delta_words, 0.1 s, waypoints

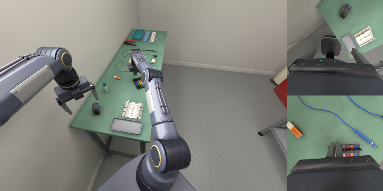R -73 648 795, -10 97 23, 92 0 40, 4. L -264 422 313, 0 100 0, 76 0 65, 110. Camera 1536, 0 76 65, 100 0 0

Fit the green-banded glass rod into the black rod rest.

R right 1 down 10 close 4 L right 0 tipaway 0
